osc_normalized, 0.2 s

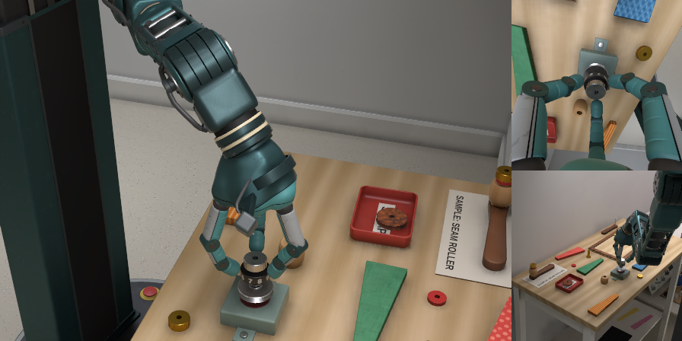R 484 -279 88, 0 0 -100, -100 9 0, 39, tips 0 -29 152, 24 14 153, -24 14 152. Base. Camera 853 -910 707, -42 72 -56, 86 51 0

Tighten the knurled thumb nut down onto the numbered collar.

[-0.003, 0.005, -0.001, 0.000, -0.003, 0.220, 0.47, 0.000, 0.000, 0.000, 0.000, 0.000, 0.000, 0.000, 0.000, 0.000, 0.000, 0.000, 0.000]
